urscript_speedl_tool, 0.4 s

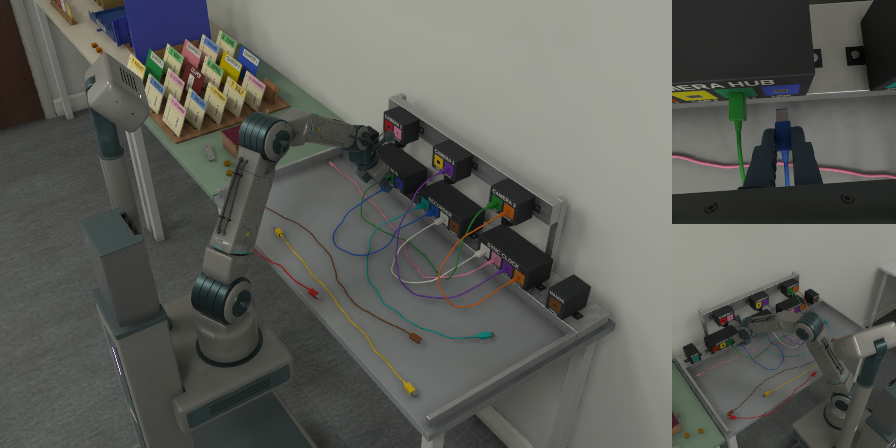R 116 1212 1724, 41 88 25, 56 -2 -83, 13. Base. Camera 1279, -1 62 79, 100 2 0

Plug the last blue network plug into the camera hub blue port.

speedl(in_tool([0.028, 0.000, 0.012, 0.02, 0.01, 0.07]), a=5)
rq_move(254)
set_base([0.000, 0.000, 0.000])
